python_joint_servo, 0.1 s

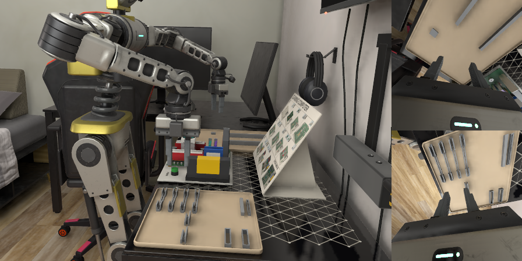R joints 63 90 -88 127 74 -70 -48, 288 -362 912, 0 0 -100, 100 -3 0, 33. L joints 90 76 -112 105 -96 69 -123, 381 392 911, 0 0 -100, 47 -88 0, 62. Torso joints 478. Base. Camera 392 -1267 1228, -6 97 -25, 100 7 2
right.servo_j([1.097, 1.570, -1.536, 2.216, 1.296, -1.220, -0.844])
right.gripper.move(0.033)
left.servo_j([1.573, 1.332, -1.951, 1.830, -1.671, 1.205, -2.139])
left.gripper.move(0.062)
torso.move(0.478)
base.move(0.000, 0.000, 0.000)

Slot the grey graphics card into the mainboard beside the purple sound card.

right.servo_j([1.095, 1.578, -1.535, 2.211, 1.297, -1.218, -0.855])
